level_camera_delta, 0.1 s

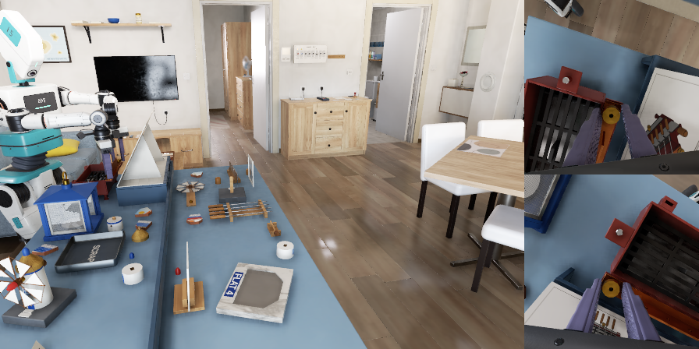R -694 520 1445, 0 100 0, -54 0 84, 33. L -744 521 1678, 0 100 0, 79 0 62, 33. Base. Camera 640, 0 34 94, 100 1 0

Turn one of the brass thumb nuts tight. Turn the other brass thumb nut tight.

R500501499500497500500 L500500500500497500508 B500500500
